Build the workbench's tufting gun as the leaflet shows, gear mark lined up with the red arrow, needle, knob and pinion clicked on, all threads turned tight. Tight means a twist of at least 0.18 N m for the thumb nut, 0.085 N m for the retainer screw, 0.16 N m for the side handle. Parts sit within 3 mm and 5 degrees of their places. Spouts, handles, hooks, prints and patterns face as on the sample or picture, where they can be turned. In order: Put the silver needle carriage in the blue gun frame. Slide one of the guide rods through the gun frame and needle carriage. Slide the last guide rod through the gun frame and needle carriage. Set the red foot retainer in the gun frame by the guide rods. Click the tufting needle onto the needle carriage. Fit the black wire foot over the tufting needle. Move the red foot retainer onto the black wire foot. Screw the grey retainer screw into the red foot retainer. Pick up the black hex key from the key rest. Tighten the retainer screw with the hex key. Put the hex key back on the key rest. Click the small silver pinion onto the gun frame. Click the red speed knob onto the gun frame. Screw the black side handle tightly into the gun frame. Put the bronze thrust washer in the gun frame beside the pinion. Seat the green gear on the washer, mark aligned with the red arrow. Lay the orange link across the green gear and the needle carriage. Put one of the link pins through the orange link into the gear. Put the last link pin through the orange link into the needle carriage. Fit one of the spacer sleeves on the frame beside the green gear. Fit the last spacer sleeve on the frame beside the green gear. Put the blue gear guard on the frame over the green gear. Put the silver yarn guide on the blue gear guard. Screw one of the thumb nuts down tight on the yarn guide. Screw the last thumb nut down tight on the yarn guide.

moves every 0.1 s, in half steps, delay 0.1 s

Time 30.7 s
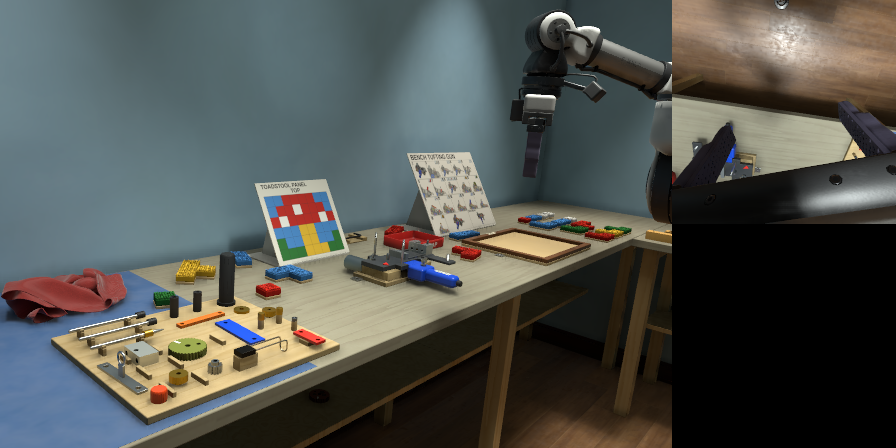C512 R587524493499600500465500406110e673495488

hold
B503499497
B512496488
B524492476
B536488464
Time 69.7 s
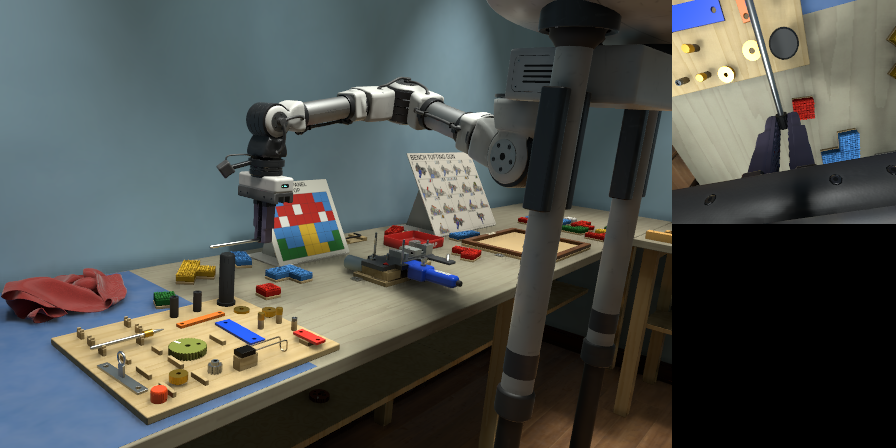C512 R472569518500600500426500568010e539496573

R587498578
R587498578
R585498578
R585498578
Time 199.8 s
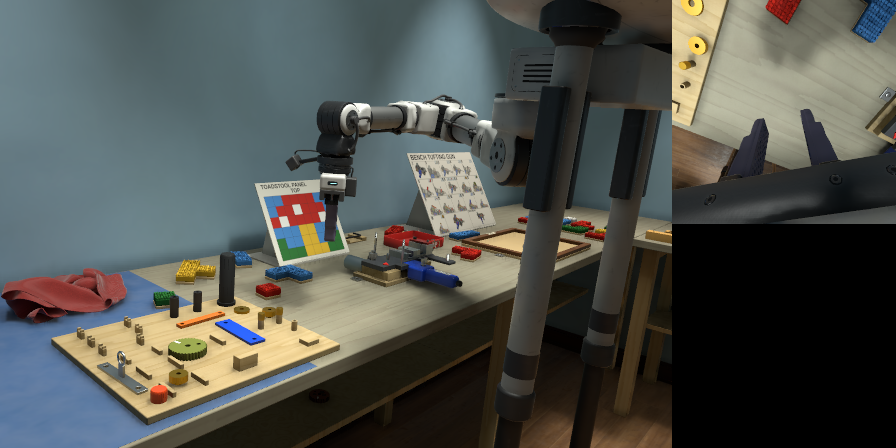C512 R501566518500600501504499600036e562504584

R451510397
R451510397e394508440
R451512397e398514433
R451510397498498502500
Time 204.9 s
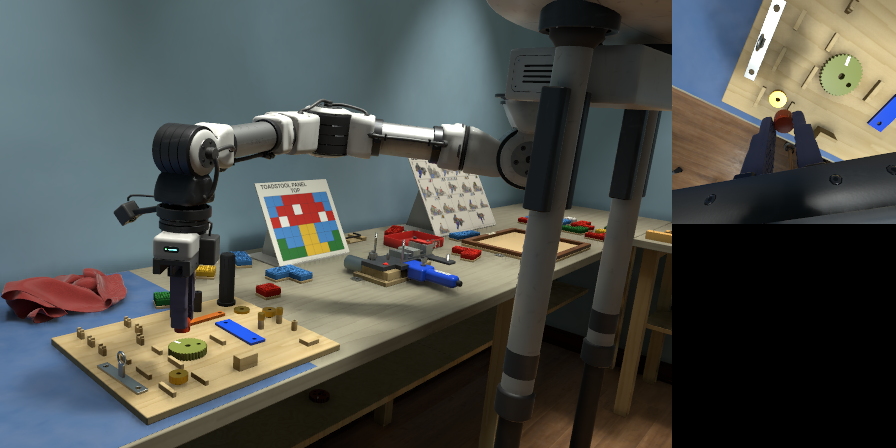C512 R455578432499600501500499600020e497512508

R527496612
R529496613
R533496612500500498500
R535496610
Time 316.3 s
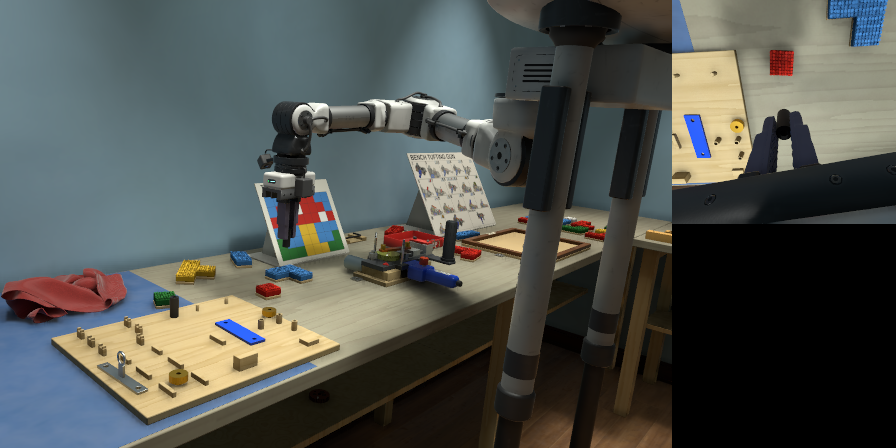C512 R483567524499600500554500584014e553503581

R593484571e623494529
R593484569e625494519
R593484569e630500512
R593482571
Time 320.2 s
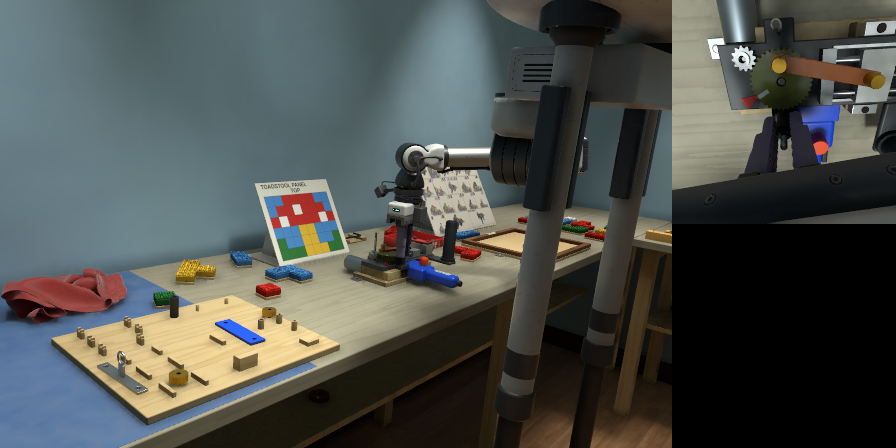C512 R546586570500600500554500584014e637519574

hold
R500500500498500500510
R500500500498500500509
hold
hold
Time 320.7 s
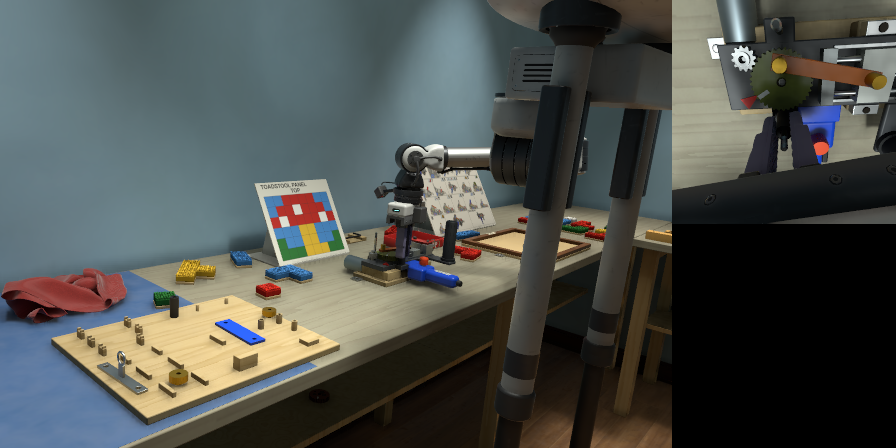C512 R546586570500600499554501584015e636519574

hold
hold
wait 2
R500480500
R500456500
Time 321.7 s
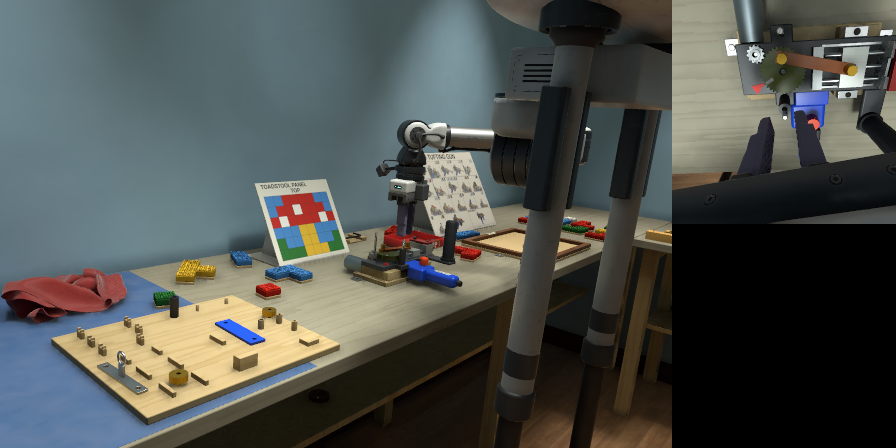C512 R546570570500600500554501584023e637513574

R453452463
R435476451500500500500
R421496440
R414506434
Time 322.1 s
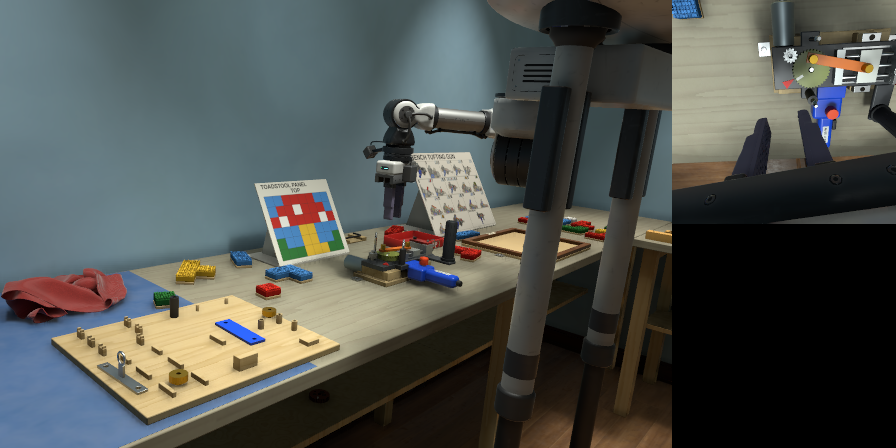C512 R535561562500600500554500584030e626506579

R413510430
R411510430e375498528
R411510430
R411512431
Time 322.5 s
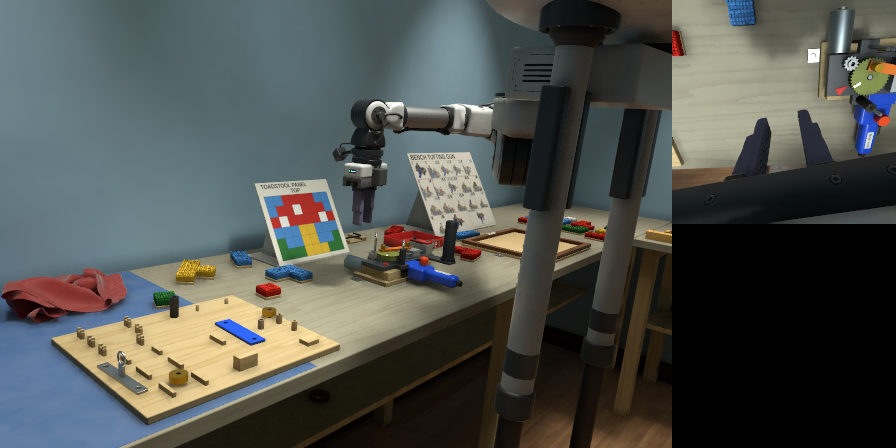C512 R517563548500600500554500584030e602504587

R411512431
R411510431
R411508431
R412510432e381504472
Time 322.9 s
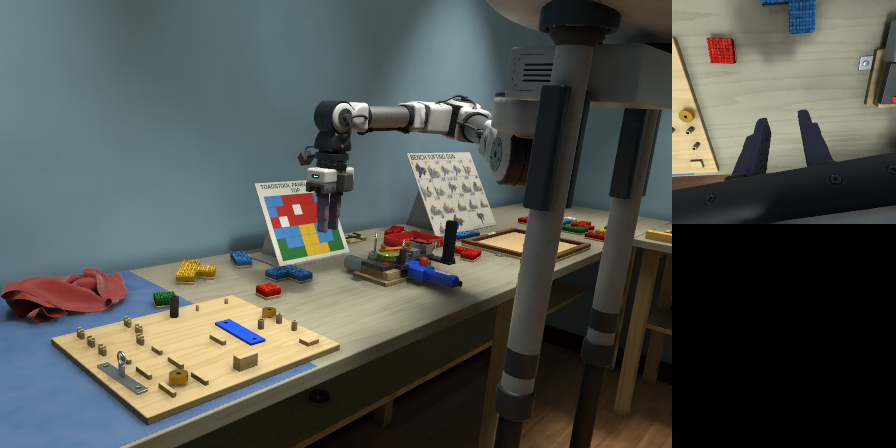C512 R498566534501600500554500584030e575503587

R413510430e385508465
R411510430e390512460
R411510431502500502500
R411510431
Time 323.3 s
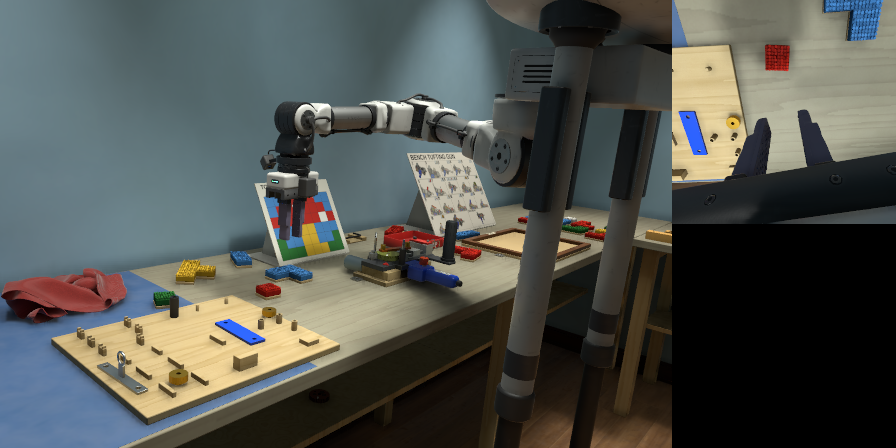C512 R480568520501600500554500584030e551504581

R411510431
R411510430
R411510430
R412510432
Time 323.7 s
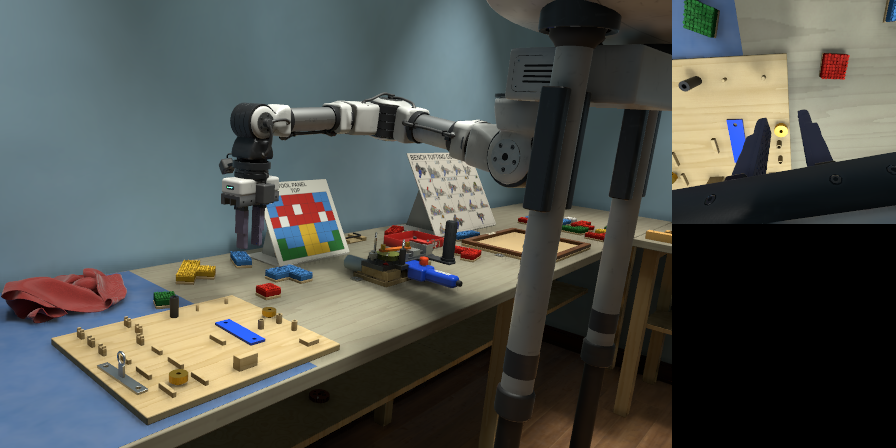C512 R462570506500600501554499584030e531506569

R412512432
R412512432
R421516440
R433524451
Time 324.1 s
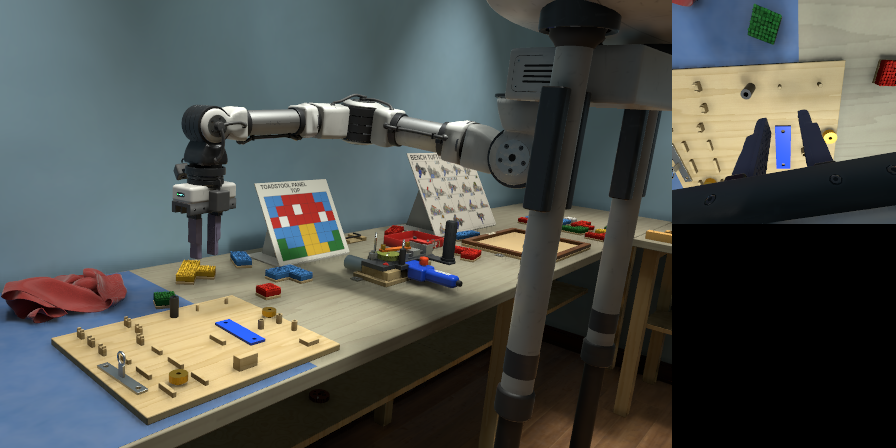C512 R444572492500600501554499584030e515508552

R452538467
R472548480
R488542491
R497528497
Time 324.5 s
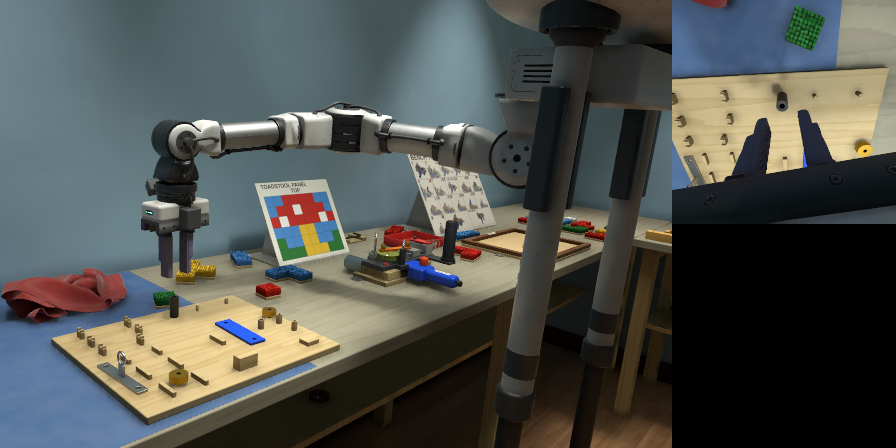C512 R436580485500600501554499584030e507512541

R498512502
R500504502
hold
hold
R500518500
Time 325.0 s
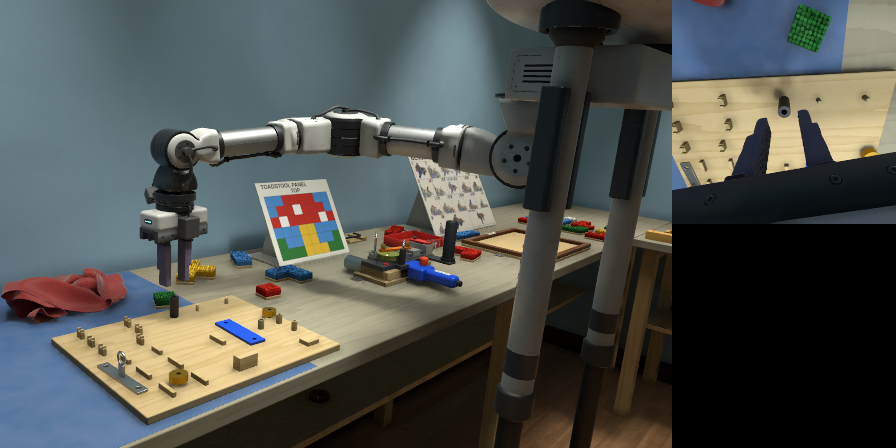C512 R435583485500600501554499584030e507514540

R502538500
R502548498
R500546500
R500534500
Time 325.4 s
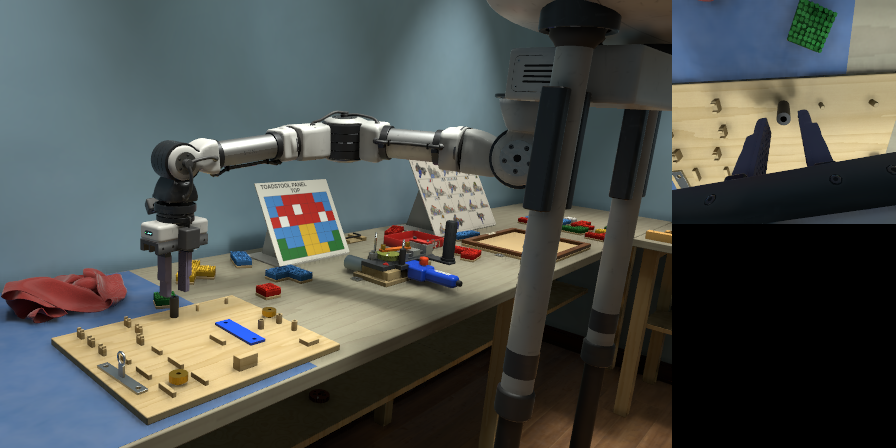C512 R435589485500600501554499584030e507517540

R500524500
R500512500
R500504500
hold
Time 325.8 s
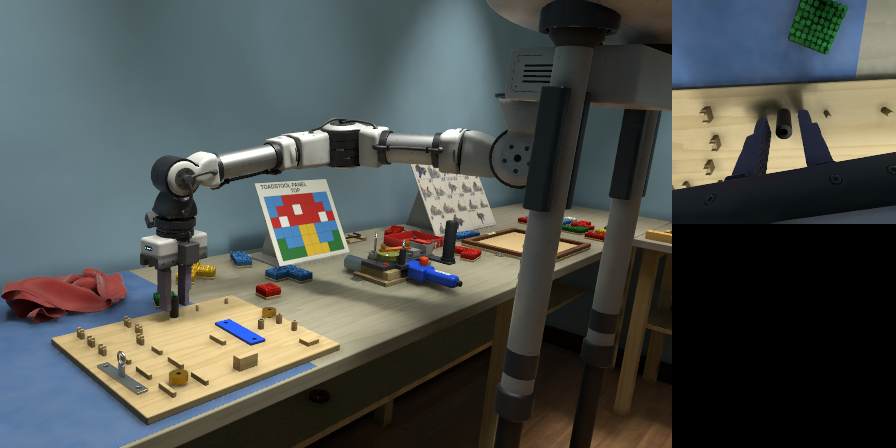C512 R435594485500600501554499584030e506520539

R500500500500500500470
hold
hold
hold
hold
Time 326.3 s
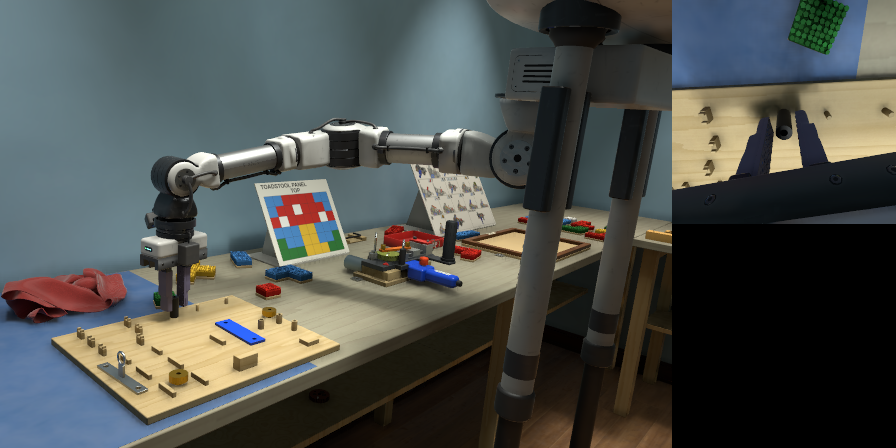C512 R435595485500600501554499584018e506520539

hold
hold
hold
R500478500
R502454500
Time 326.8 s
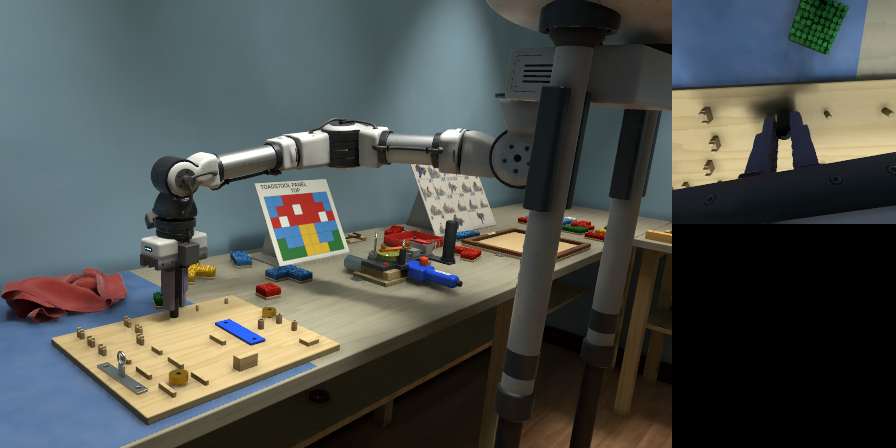C512 R435594485500600501554499584014e506520539

R507426508
R514416513e513466523
R530420533e527464545
R549440549
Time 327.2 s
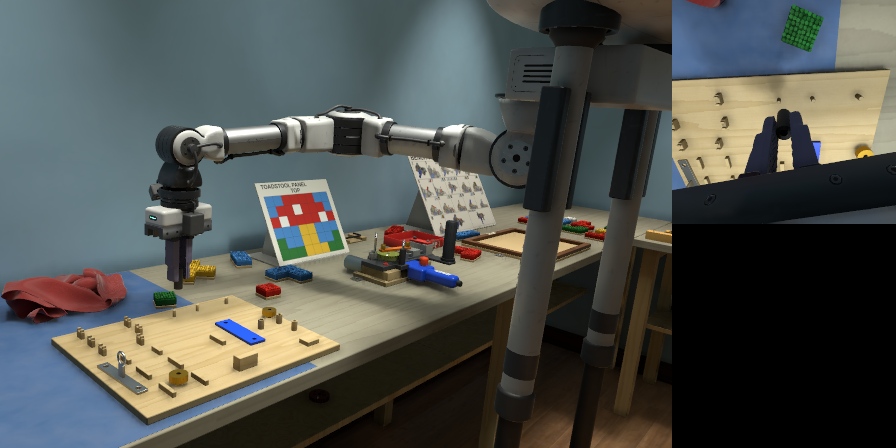C512 R437579487499600501554500584014e508514542

R563460569
R573478579
R578484584
R582486585
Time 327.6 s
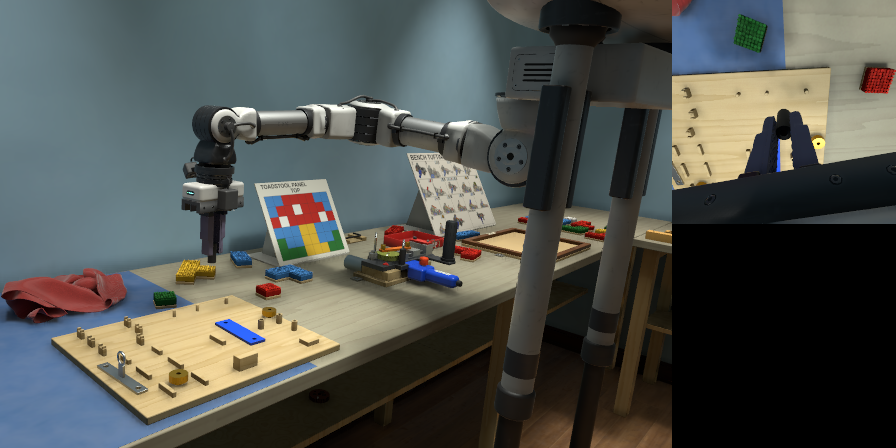C512 R450572501499600501554500584014e518508557

R582484585
R580486585
R580486585
R580486583
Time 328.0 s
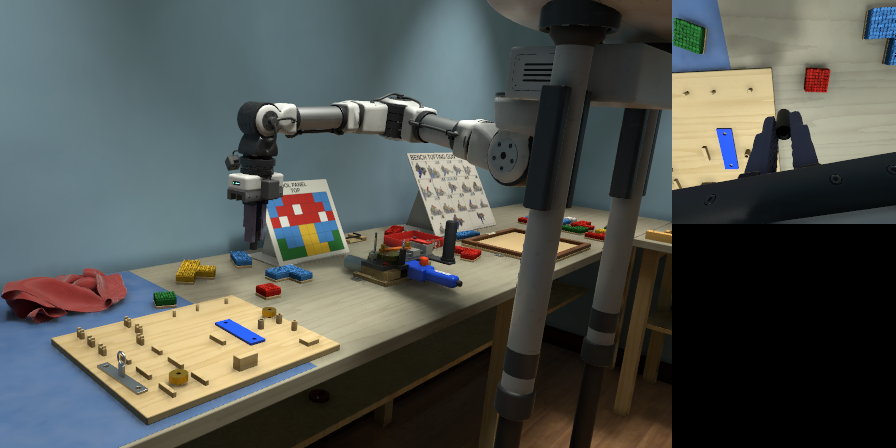C512 R467569518499600500554500584014e536505573

R580484583e604496551
R580484585
R578484584
R578484584
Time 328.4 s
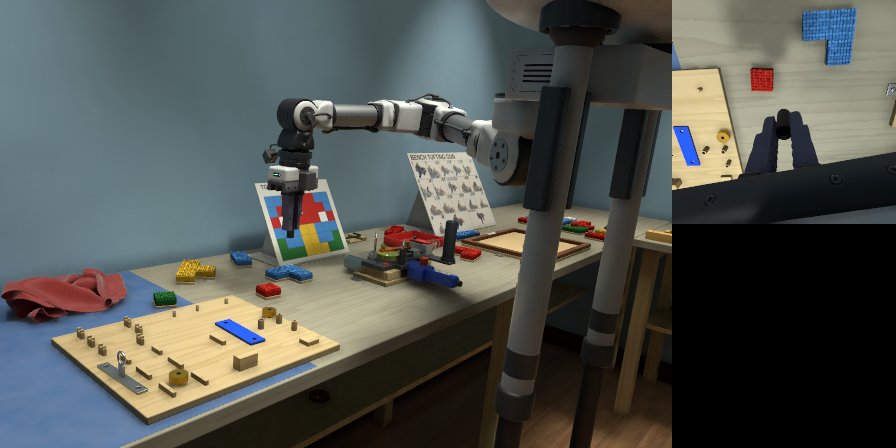C512 R484565535499600500554500584014e558504583

R580484583
R580484583
R580486583
R578486584
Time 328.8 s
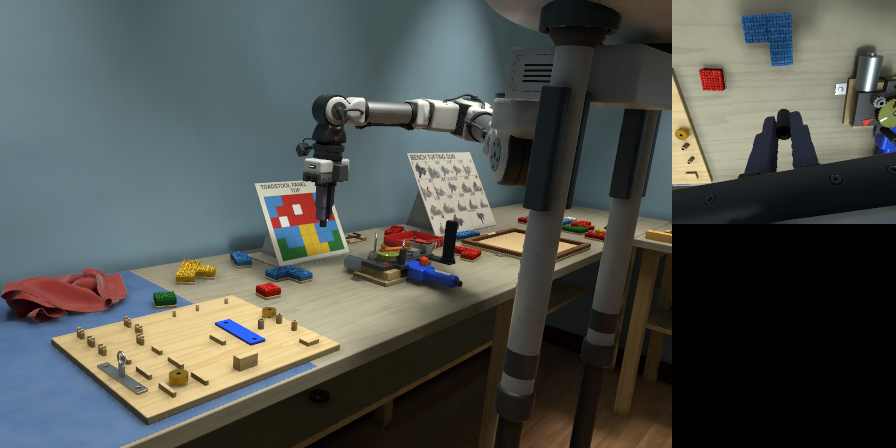C512 R500562552499600500554500584014e581502588

R578484584e606508494
R578484582
R578484582
R577488580
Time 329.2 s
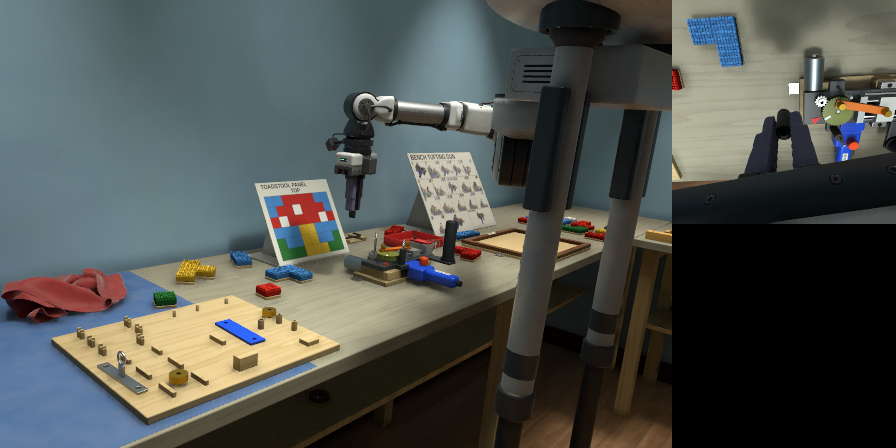C512 R516559569499600500554500584014e603504586

R567500570
R553518557
R535538538
R520552523
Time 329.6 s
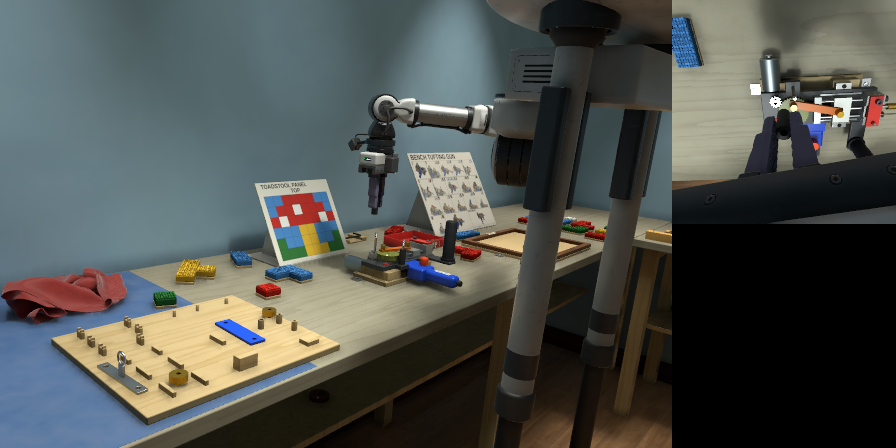C512 R529560583500600500554500584014e619505582

R508546510
R503532503
R500514500
hold
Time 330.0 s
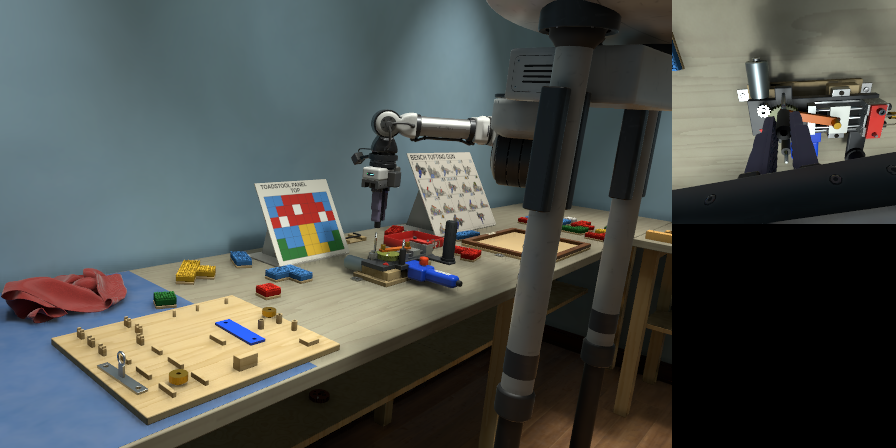C512 R531568585500600500554500584014e622509582

hold
R500508500
R500518500
R498522500
R498516502
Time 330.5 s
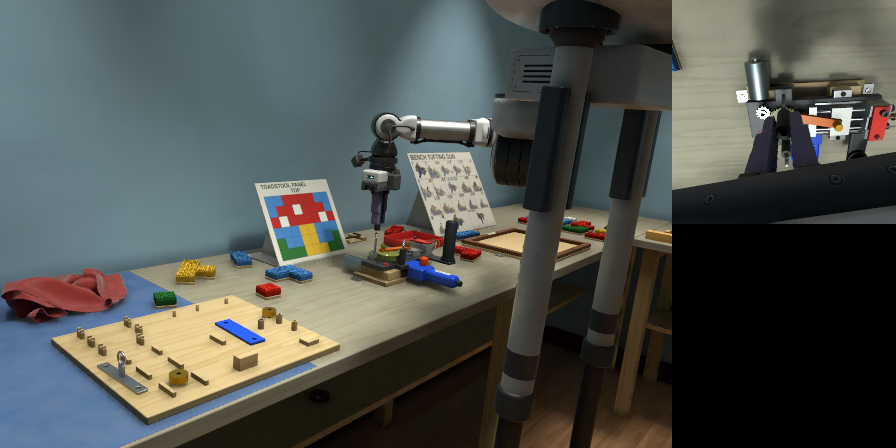C512 R531570585500600500554500584014e622510582

R500510500
hold
R500500500
hold
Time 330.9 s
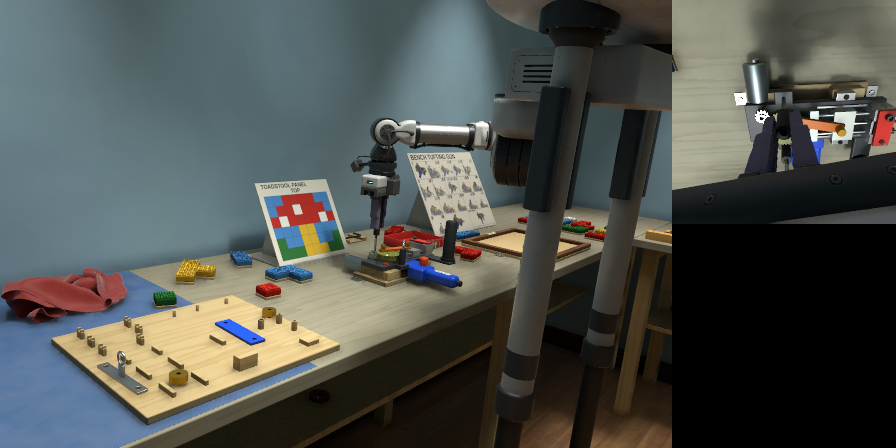C512 R531572585500600501554500584014e622511582

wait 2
R500514500
R500530500
R500544500
R500546500
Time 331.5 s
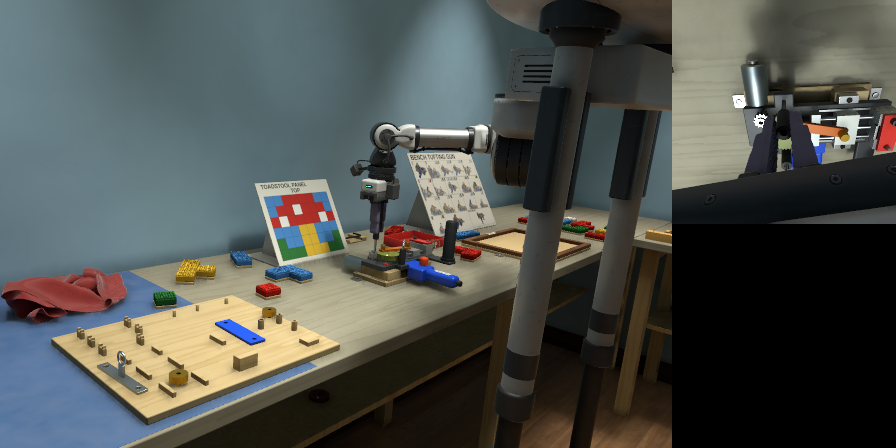C512 R531576585500600500554500584014e621513582

R500542500
R500534498
R500524500
R500516500
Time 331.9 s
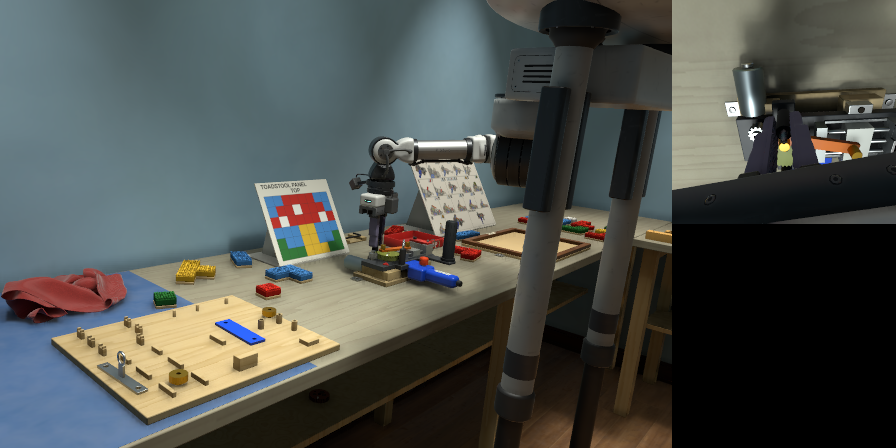C512 R531584584500600500554500584014e621517582

hold
R500504500
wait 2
R500500500498500500510
R500500500498500500509e500506500
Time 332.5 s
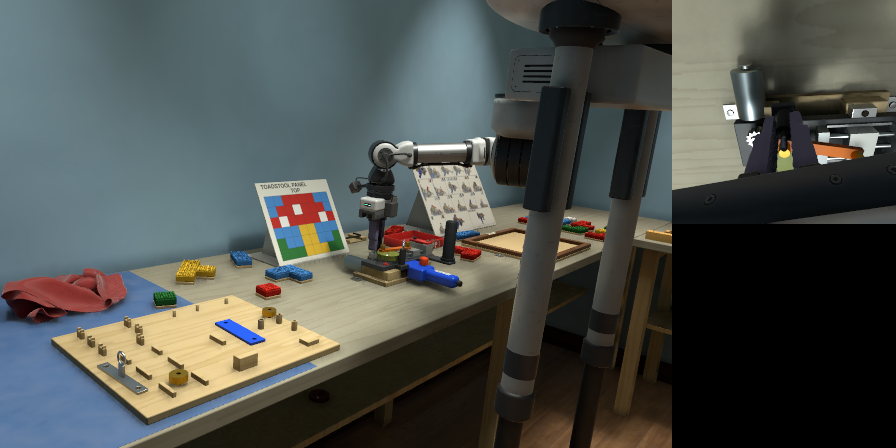C512 R531586585500600501554500584014e621518582

Re500506500
hold
hold
hold
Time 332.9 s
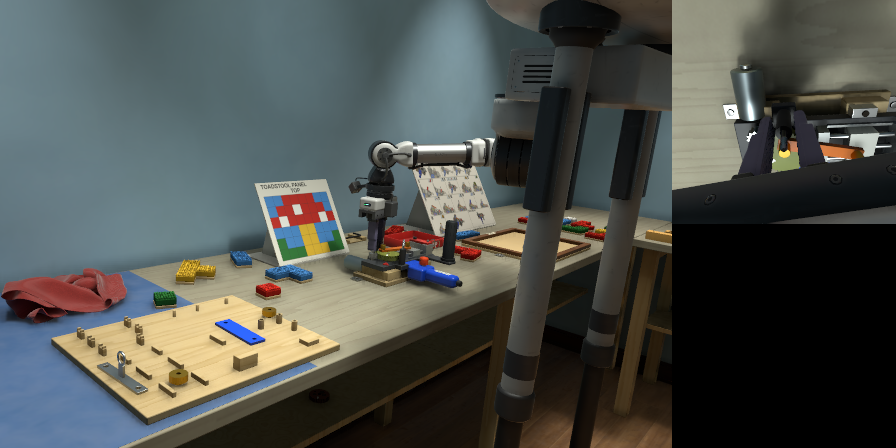C512 R531586585500600500554500584023e621519582

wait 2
R500478500
R500454500
R500426500
R499410496
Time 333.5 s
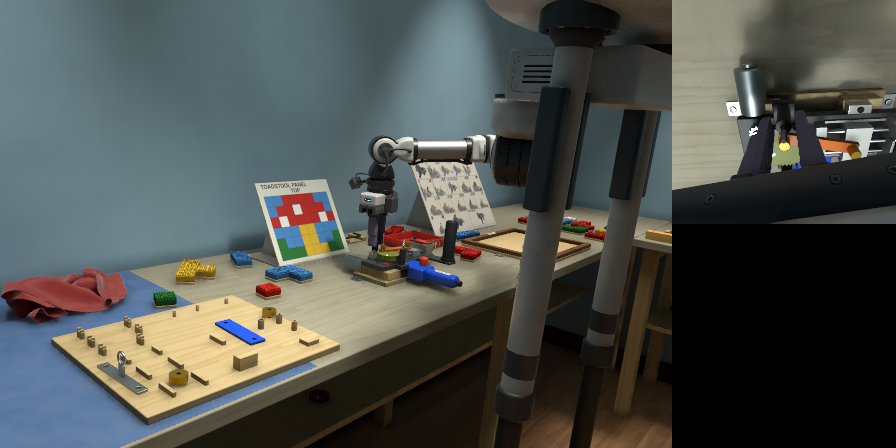C512 R531582585500600500554500584023e621516582

R493410486
R486426472500502500522
R472454451500504500500e467480509
R460480432500504500500
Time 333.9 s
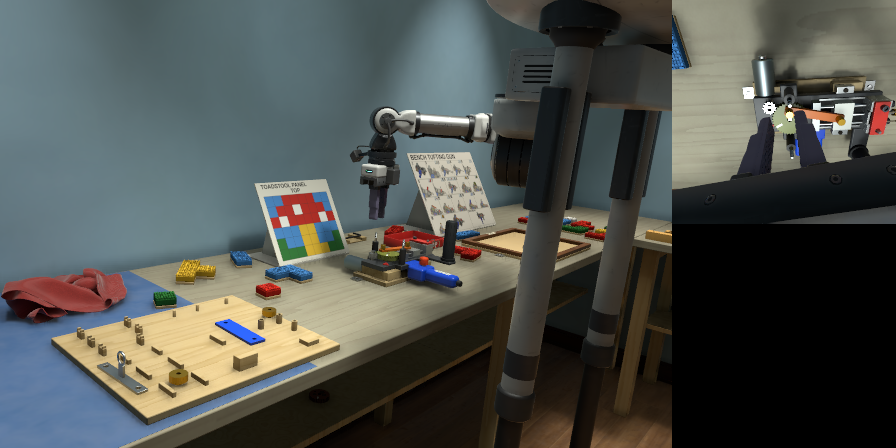C512 R529565582500600500554500584023e620507582

R448500417500504500500
R444510408500504500500
R443516404500506500500
R443518404500506500500
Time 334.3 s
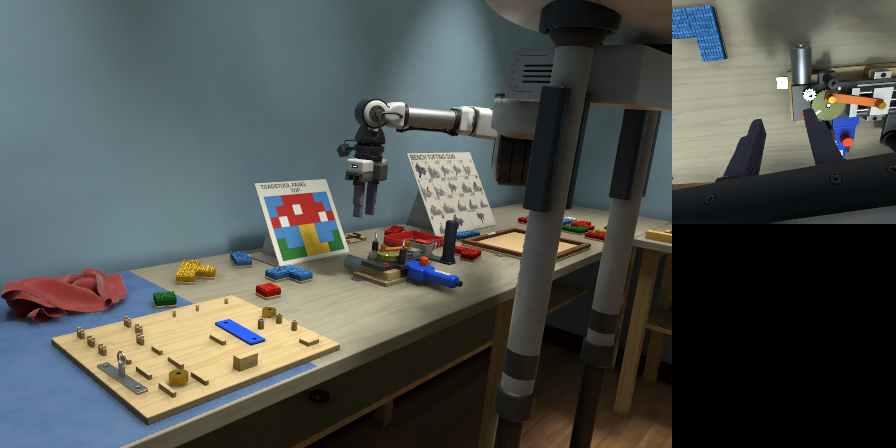C512 R519563566500600500557500582045e608505586

R443518404500506500500
R441516403498506500500e392506505
R441516403498506500500
R443516404500506500500
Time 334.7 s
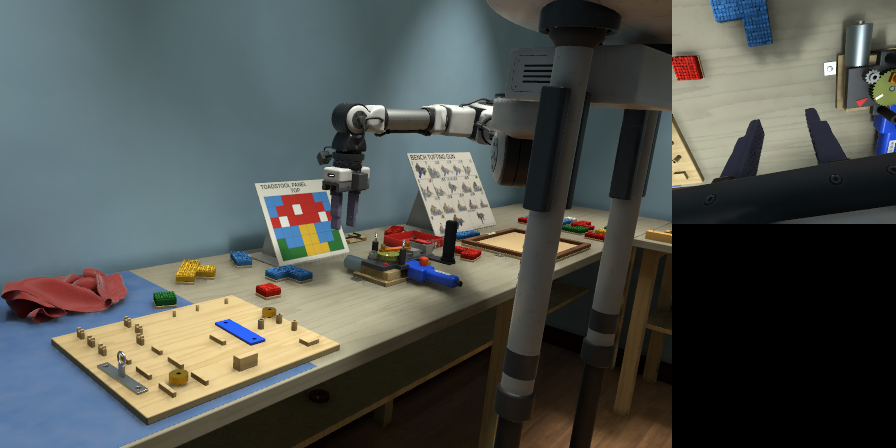C512 R508566546500600500560500580045e588504588

R443516404500506502500
R441516403500504502500
R441516403500504500500
R443516404500506500500e388510461
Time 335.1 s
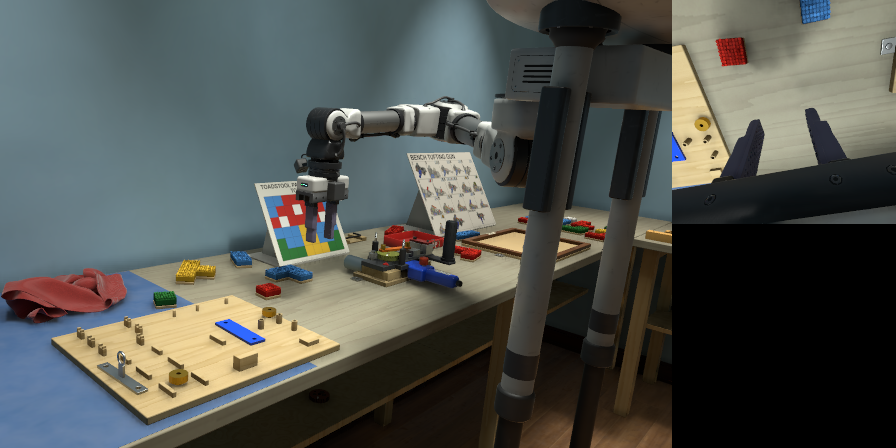C512 R496570527500600500563500577045e564505585

R443516404500506502500e393514454
R443516404500506502500e397512447
R442514401500506500500e400512441
R442514401498506500500
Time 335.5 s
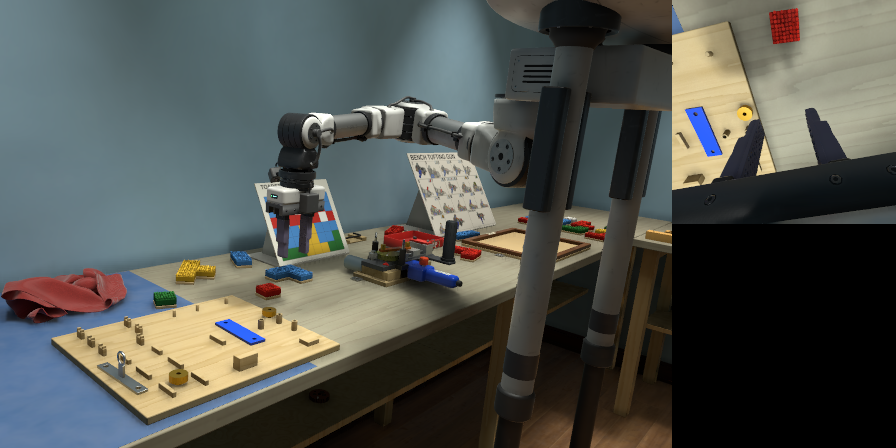C512 R484573507500600501566500575045e542506576

R441516403
R443516406500504502500
R447518413500506502500
R455524425
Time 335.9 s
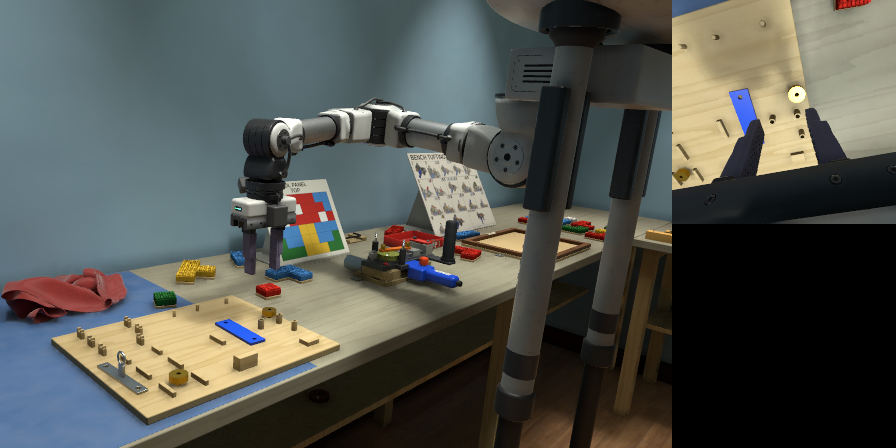C512 R472576487500600500569500572045e522509562

R469536446500504502500
R481544467
R491540486
R497528495
